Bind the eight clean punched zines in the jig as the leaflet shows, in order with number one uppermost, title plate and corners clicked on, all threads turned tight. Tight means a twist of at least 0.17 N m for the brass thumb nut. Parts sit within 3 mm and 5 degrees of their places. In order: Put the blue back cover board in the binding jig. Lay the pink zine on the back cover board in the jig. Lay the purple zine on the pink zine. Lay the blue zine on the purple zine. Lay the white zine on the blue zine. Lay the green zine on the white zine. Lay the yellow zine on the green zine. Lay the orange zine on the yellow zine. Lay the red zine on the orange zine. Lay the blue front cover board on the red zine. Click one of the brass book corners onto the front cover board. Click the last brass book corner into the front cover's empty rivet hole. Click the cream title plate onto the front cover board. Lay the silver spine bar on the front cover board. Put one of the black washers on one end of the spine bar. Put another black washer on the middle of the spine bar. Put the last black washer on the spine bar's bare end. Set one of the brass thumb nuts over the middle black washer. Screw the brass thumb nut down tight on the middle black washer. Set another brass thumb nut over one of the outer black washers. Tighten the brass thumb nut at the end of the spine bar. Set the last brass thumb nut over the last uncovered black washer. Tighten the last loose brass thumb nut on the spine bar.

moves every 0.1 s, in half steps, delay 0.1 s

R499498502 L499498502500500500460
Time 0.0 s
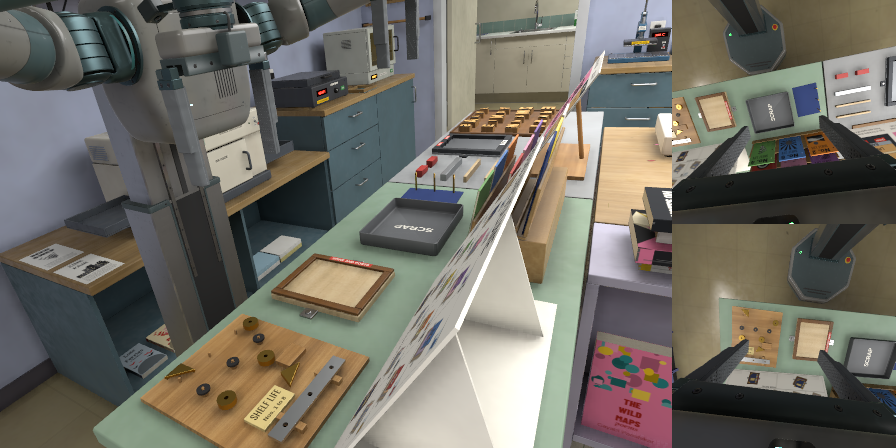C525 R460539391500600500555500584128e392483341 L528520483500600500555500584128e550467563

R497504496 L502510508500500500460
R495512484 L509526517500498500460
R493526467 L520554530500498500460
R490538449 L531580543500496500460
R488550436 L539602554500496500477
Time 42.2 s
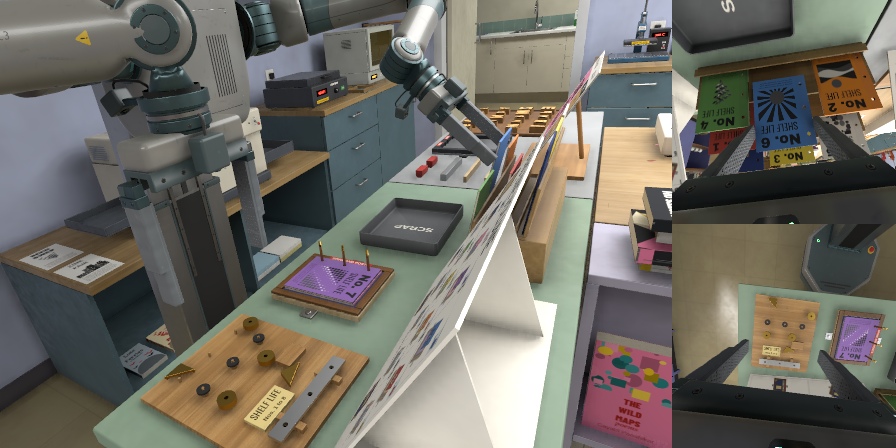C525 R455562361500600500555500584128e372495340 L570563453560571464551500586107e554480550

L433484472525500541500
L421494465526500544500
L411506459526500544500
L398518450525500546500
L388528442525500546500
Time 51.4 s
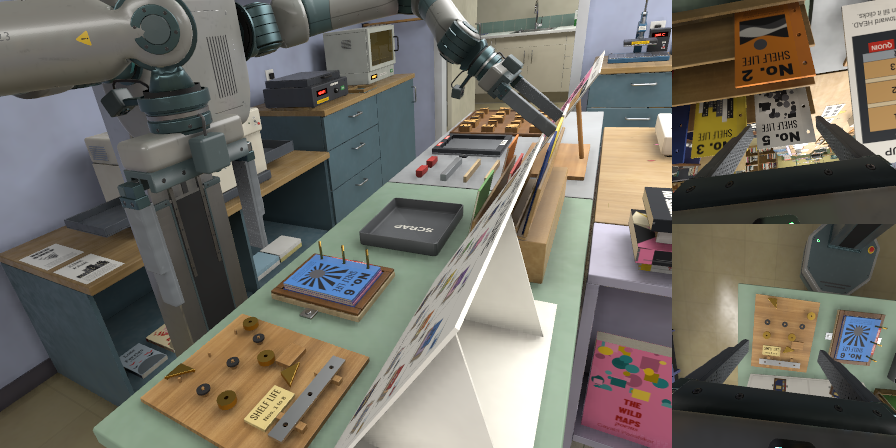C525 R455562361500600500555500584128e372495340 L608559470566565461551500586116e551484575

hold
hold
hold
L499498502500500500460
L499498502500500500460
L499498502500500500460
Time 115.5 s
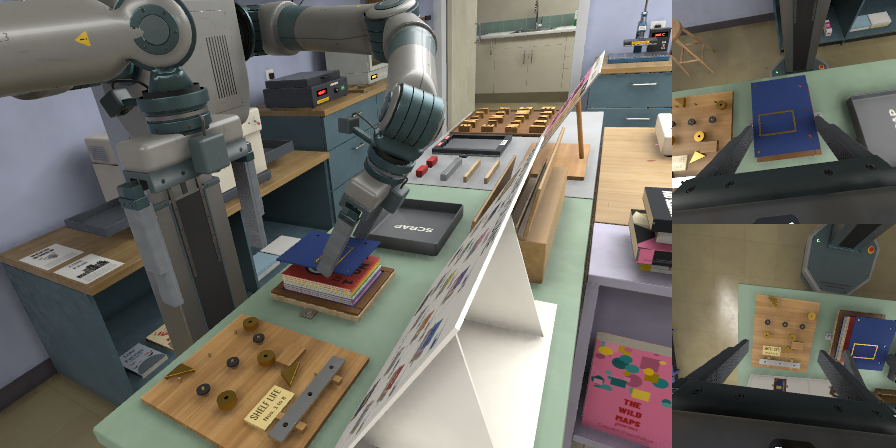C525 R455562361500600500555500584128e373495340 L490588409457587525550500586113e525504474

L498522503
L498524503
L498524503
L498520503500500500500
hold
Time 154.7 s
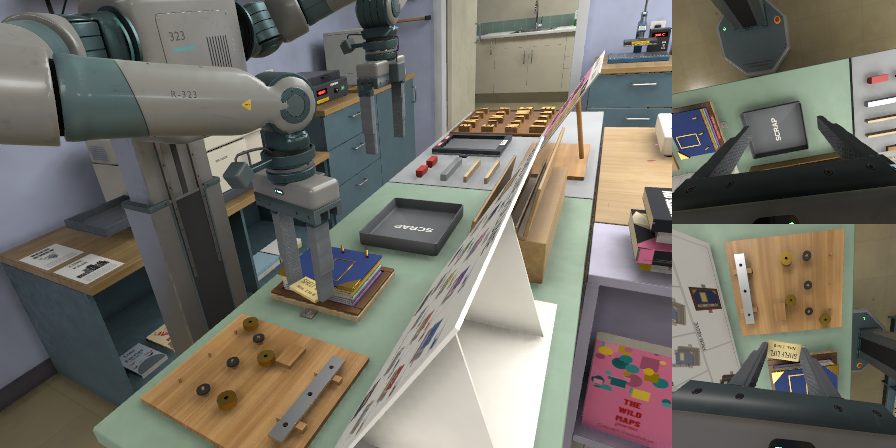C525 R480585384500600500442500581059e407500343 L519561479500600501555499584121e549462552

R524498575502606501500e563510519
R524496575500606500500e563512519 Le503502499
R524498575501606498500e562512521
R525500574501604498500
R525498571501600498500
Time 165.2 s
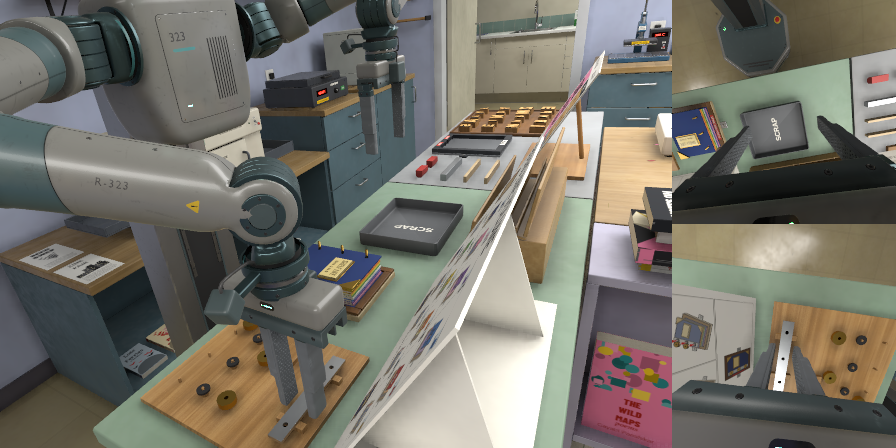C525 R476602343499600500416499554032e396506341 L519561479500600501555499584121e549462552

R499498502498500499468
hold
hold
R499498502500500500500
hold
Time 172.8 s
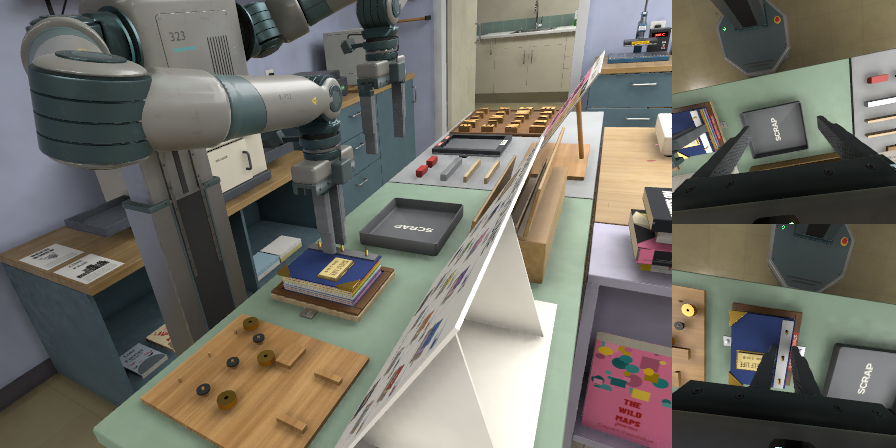C525 R487589422500600500551500586026e435508355 L519561479500600501555500584121e549462552

R442488415500498500500
R430498395500498500512
R421504383500496500500
R419504379
R419504379e354488462
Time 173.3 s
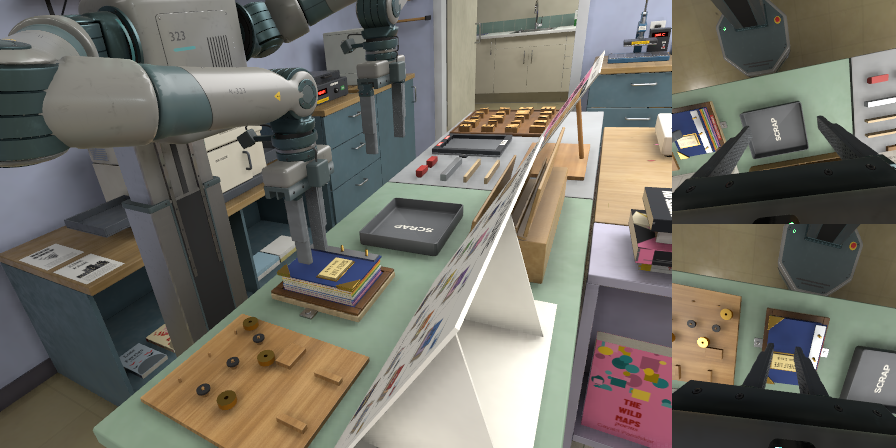C525 R475587404501600501549499587038e412505344 L519561479500600501555500584121e549462552

R420504380499496502500e363486471
R424506386e368488479
R429512397e383494488
R446526420498498499500e412502494
R464540446
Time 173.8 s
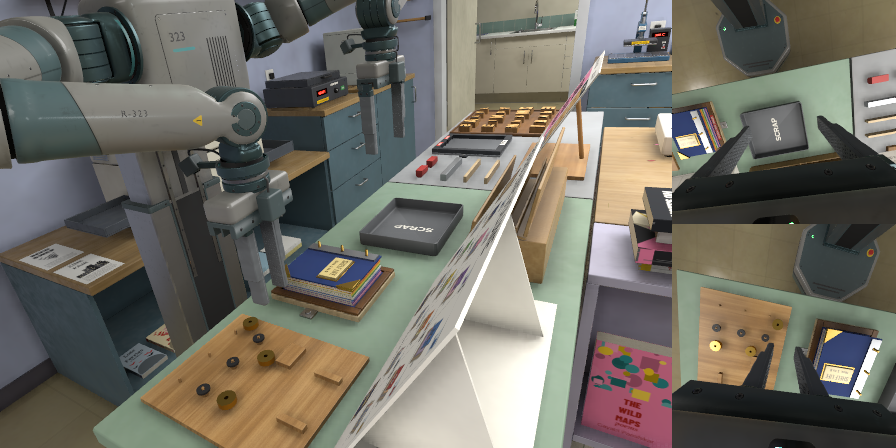C525 R460589381500600501547499588038e386503340 L519561479500600501555499584121e549462552

R481546473
R491542491
R497528498
hold
hold
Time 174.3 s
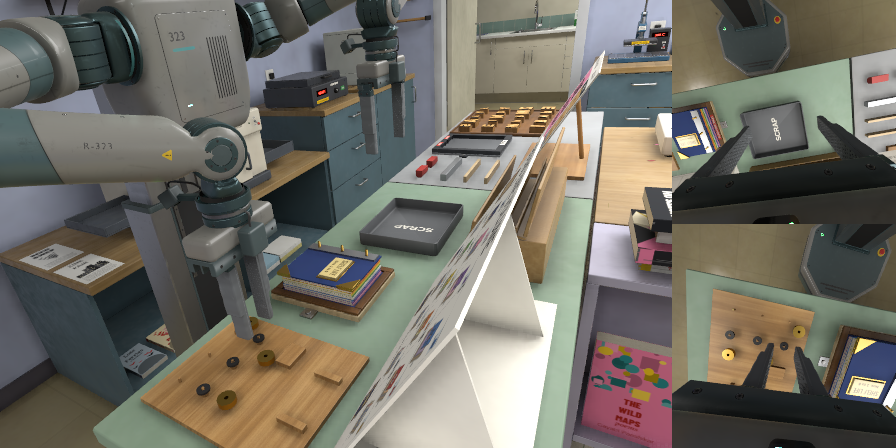C525 R457597376500600500547500588038e383506340 L519561479500600501555499584121e549462552

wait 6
R501498503
hold
hold
hold
R498506503500500500492
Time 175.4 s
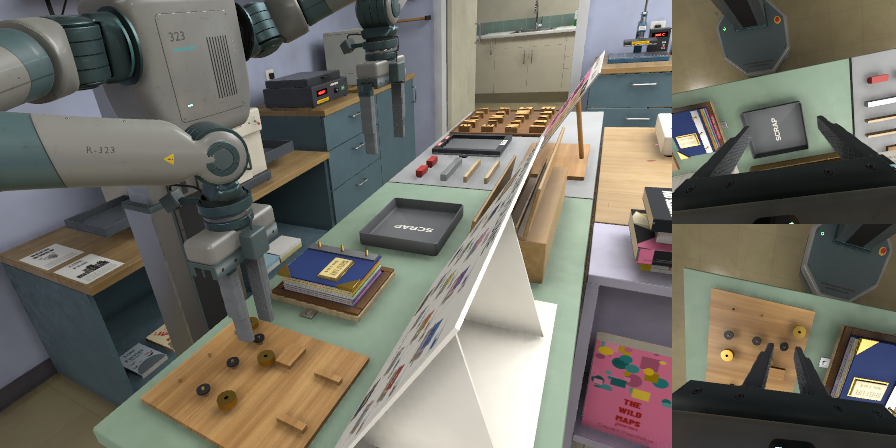C525 R457597376501600500547500588038e383506340 L519561479500600501555499584121e549462552

R498516503
R498522503499500502500
R500522504
R500518504
R500512504
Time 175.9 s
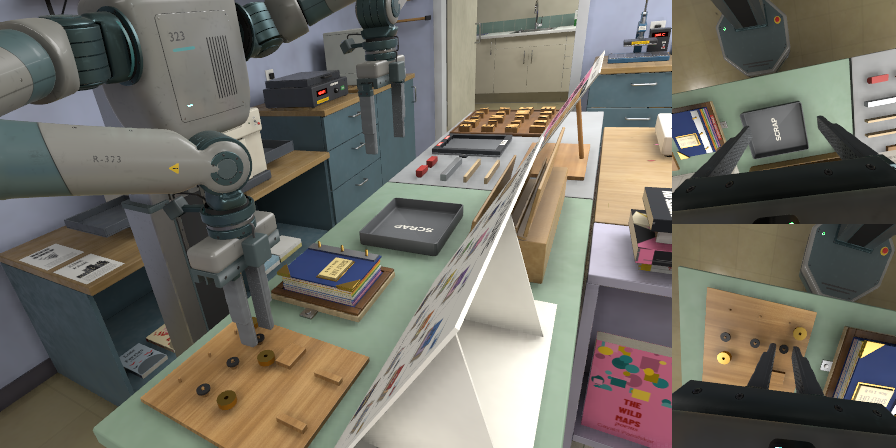C525 R457601376500600500547500588030e384508341 L519561479500600501555499584121e549462552

R499506502
hold
hold
hold
R499498502500500500470
hold
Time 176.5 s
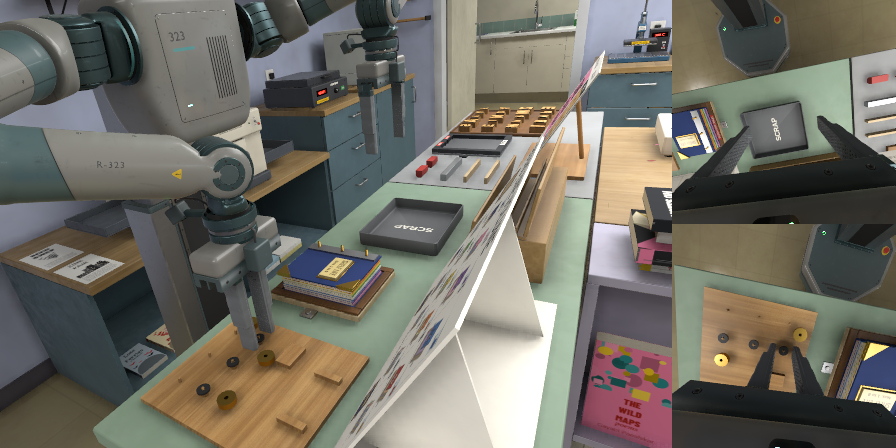C525 R457602376500600500547500588030e384508341 L519561479500600501555499584121e549462552

hold
hold
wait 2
R499482502
R502464505
R511446513
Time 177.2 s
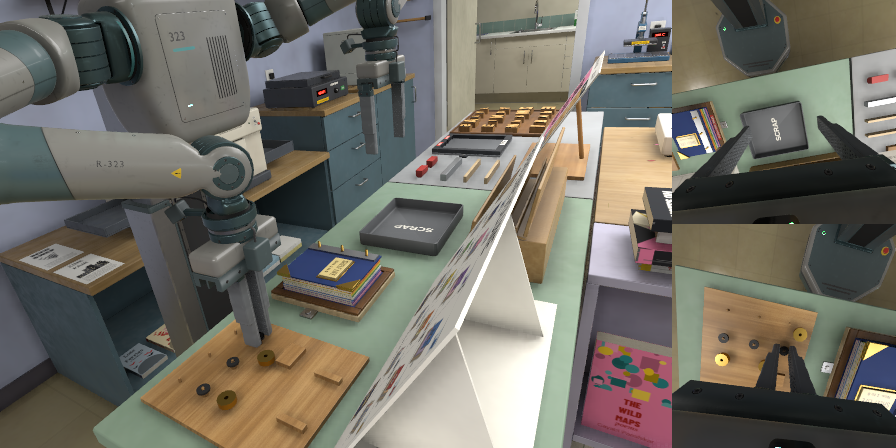C525 R457600376500600500547500588017e384508341 L519561479500600501555499584121e549462552

R527438526
R553440545e568478501
R577448563500502500500e604480507
R594456578e631482516
R603462587500504500500
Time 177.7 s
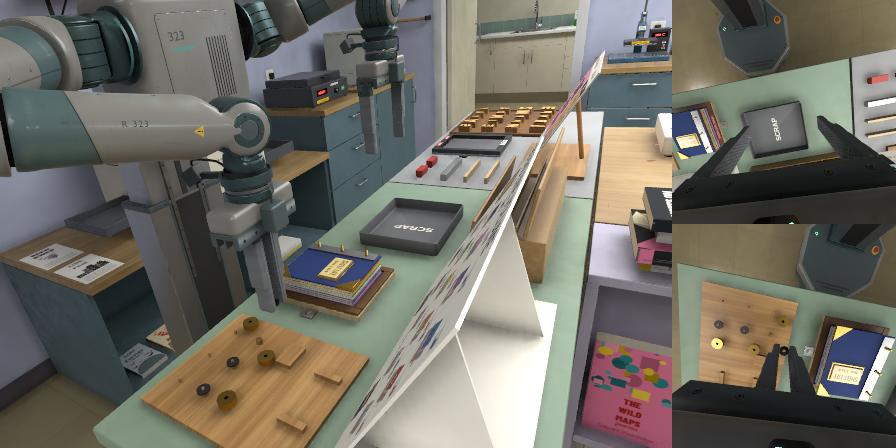C525 R468589385500600500548500588017e397503341 L519561479500600501555499584121e549462552

R605468591
R609472593
R608478594500502500500
R609480593501502498500
R602484589
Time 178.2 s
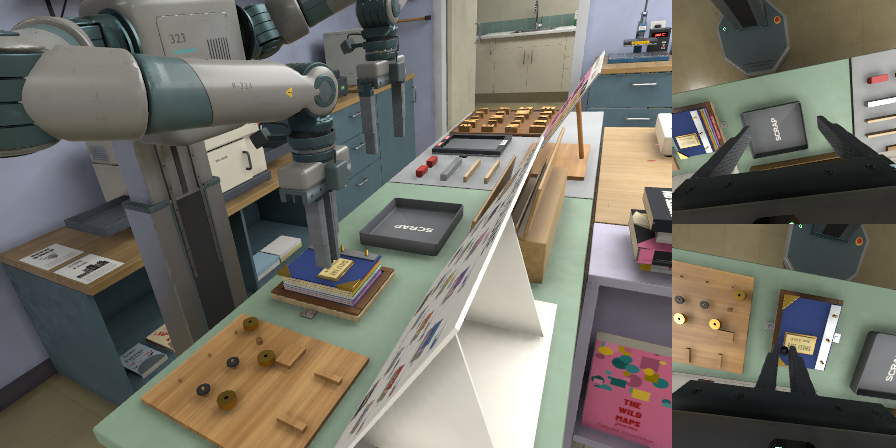C525 R489584402499600500549501587017e425503349 L519561479500600501555499584121e549462552

R591486578501502498500e609500559
R568494559e581502548
R541502537e550500530
R519508520e525504516
Re511508509
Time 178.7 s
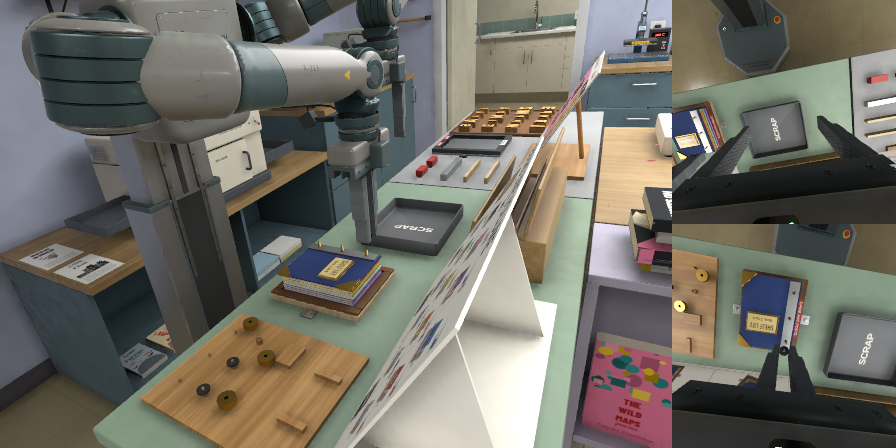C525 R503584414499600500550500587017e440503357 L519561480500600501555500584121e549462552

hold
hold
hold
hold
hold
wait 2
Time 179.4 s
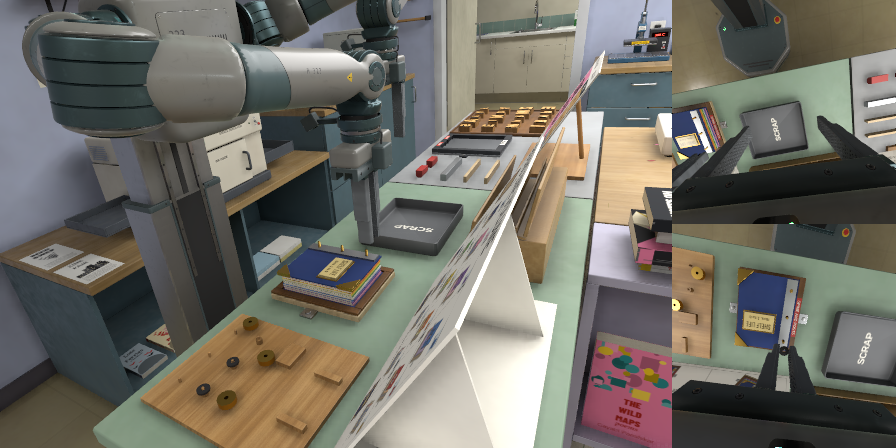C525 R503584414500600500550500587017e441503358 L519561479500600501555499584121e549462552

R497498498
R495498497
hold
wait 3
R496504503
R494510503
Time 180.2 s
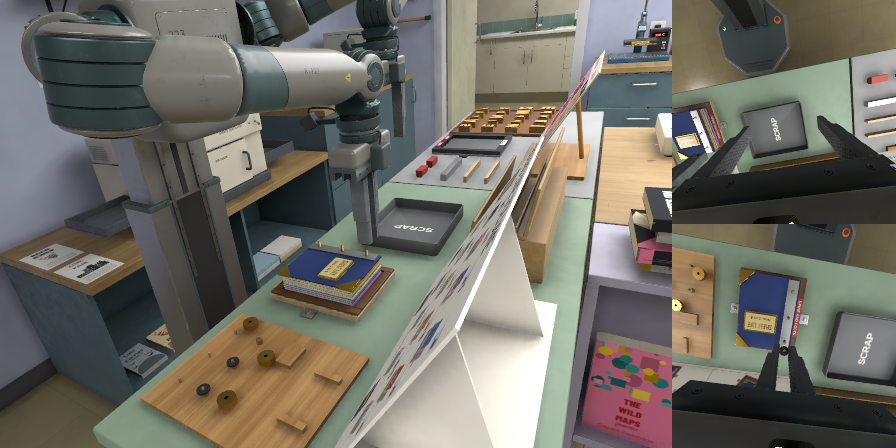C525 R503584414500600500550500587017e440503357 L519561479500600501555500584121e549462552

R488520505
R487526507
R488528505
R494524503
R496522503
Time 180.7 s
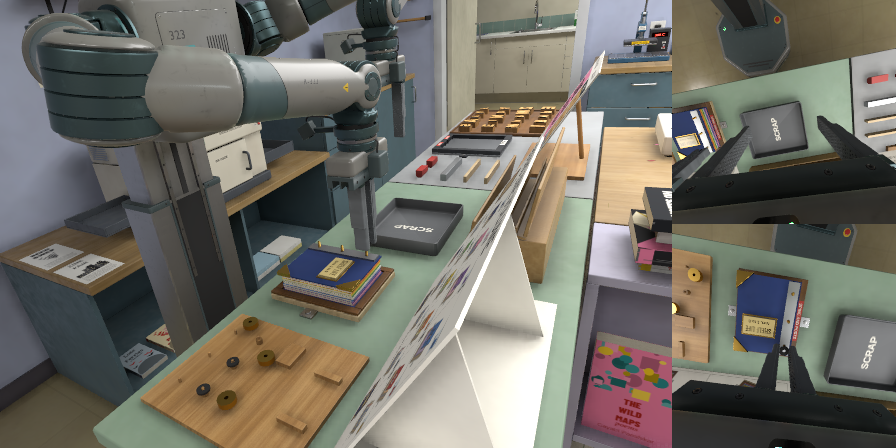C525 R501588414500600500550500587017e440507357 L519561479500600501555500584121e549462552

R497518501
R497516501
R498512499
hold
hold
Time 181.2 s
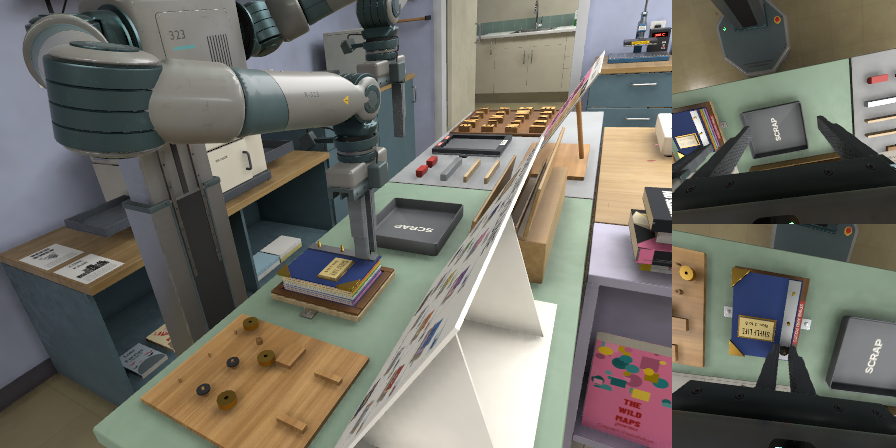C525 R501592414500600500550500587017e440509358 L519561479500600501555500584121e549462552

R497500501
hold
hold
R497498501500502500510
R497498501500502500508
hold
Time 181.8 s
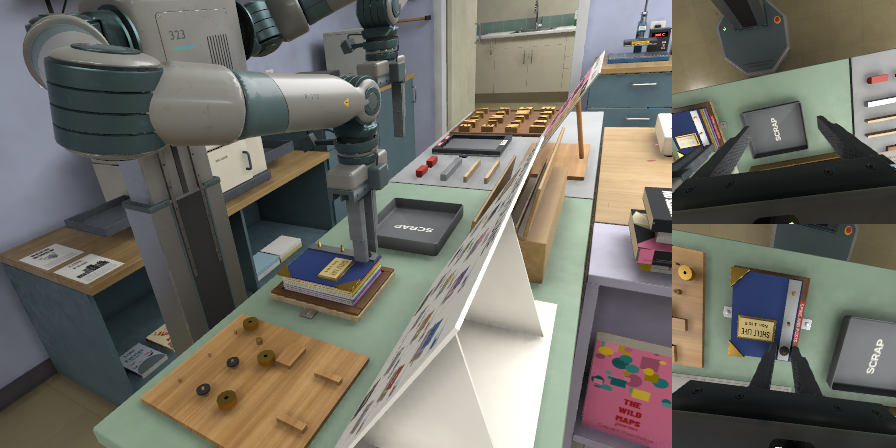C525 R501592414500600500551500586025e440509358 L519561479500600501555500584121e549462552

hold
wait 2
R495474497
R489454491
R468454471500498500500e464466473
R441472449
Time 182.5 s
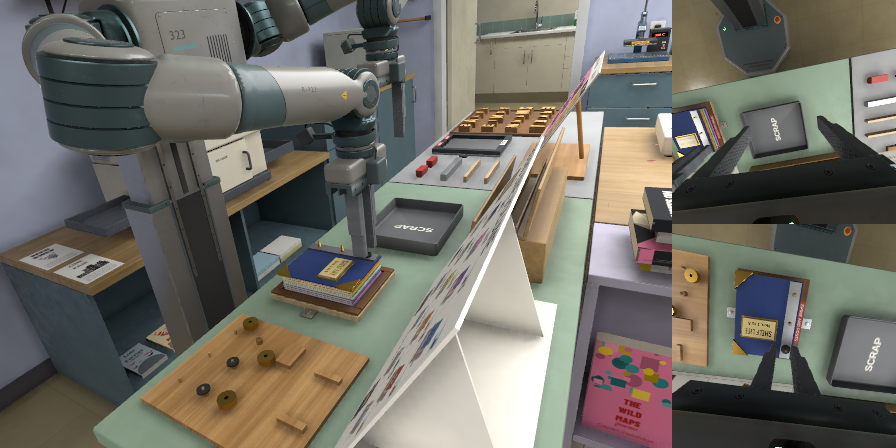C525 R500588413500600500551500586025e438506356 L519561479500600501555500584121e549462552

R417490424
R402498409500498500513
R394500399
R388502396e358490451
R388502396499498502500
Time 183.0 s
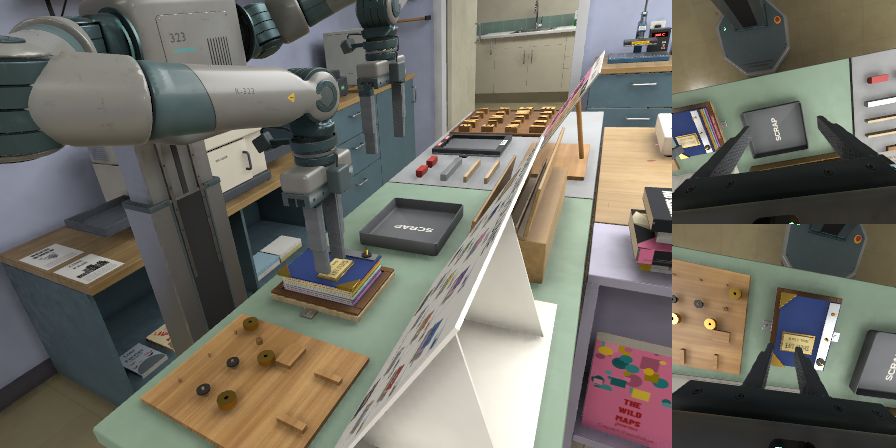C525 R482587395500600500549499587038e414504345 L519561479500600501555500584121e549462552

R388502396
R390504397499498502500
R389504399500498500500
R394506402
R404508410498498499500e378492501
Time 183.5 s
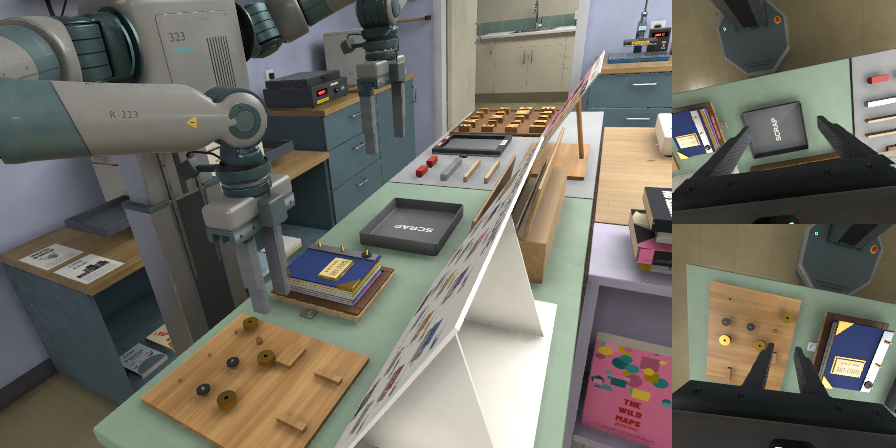C525 R460588375500600501548499588038e384502340 L519561479500600501555500584121e549462552

R424524430497498501500
R448538453
R472546475
R487542490
R495530497
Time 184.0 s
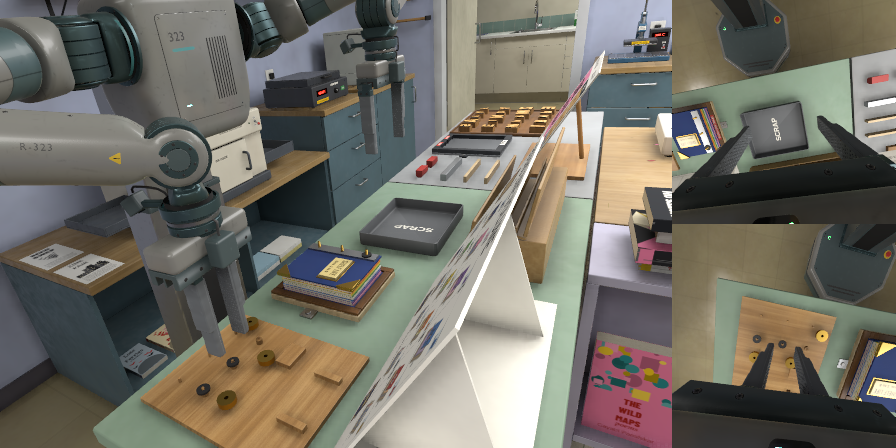C525 R450595364500600500547500588038e371503341 L519561479500600501555499584121e549462552

R496514503500500500500
R498504503
hold
hold
hold
hold
